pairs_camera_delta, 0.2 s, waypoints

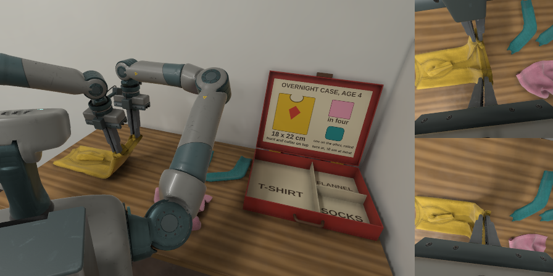R -291 -17 1060, -3 88 47, 96 16 -23, 7. L -327 41 949, 5 78 63, 96 13 -25, 5. Base. Camera 651, 6 -88 -48

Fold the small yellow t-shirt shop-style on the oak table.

R: position x=-27 y=-24 z=-2 rotation rx=+0.2 ry=+0.2 rz=-0.4 grip=-1 | L: position x=-28 y=-23 z=-3 rotation rx=-0.3 ry=+0.4 rz=-0.7 grip=+1
